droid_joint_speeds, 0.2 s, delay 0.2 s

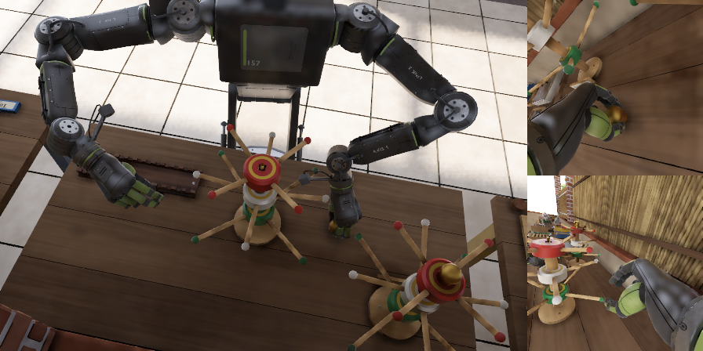R joints 55 80 -60 102 143 -41 -36, 461 -265 270, 2 63 -78, 79 47 40, 30, tips 15 24 124, 23 69 126, 7 69 125, -10 40 66, -21 39 59. L joints 80 46 -123 120 23 -74 116, 418 209 29, 0 2 -100, -95 -30 -1, 25, tips 15 -27 124, 23 -66 125, 6 -67 125, -10 -40 63, -21 -39 56. Torso joints 427. Base. Camera 893 -44 1073, -52 3 -85, -2 100 5

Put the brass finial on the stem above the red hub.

[0.00, 0.00, 0.00, 0.00, 0.00, 0.00, 0.00, 0.69, 0.000, 0.000, 0.000, 0.000, 0.000, 0.000, 0.000, 0.000, 0.000, 0.000, 0.000, 0.000, 0.000, 0.000, 0.000, 0.33, 0.17, 0.35, 0.32, 0.92, -0.51, 0.06, 0.90, 0.005, -0.037, -0.030, -0.002, 0.021, -0.010, -0.001, 0.019, -0.014, 0.001, 0.001, -0.013, -0.003, 0.000, -0.007, 0.000, 0.000, 0.000, 0.00]
